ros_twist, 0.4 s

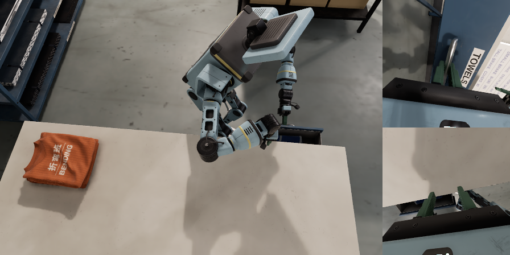R 389 -303 972, -1 -1 -100, -88 -48 1, 54. L 436 21 684, 46 -82 -34, 16 -30 94, 12. Base. Camera 480 -1023 2418, -27 36 -89, 83 56 -3

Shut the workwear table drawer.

right_twist: {linear: {x: 0.000, y: 0.000, z: 0.000}, angular: {x: 0.00, y: 0.00, z: 0.00}}
right_gripper: {position: 0.054}
left_twist: {linear: {x: 0.058, y: -0.108, z: 0.000}, angular: {x: 0.00, y: 0.00, z: 0.00}}
left_gripper: {position: 0.006}
cmd_vel: {linear: {x: 0.000, y: 0.000}, angular: {z: 0.000}}
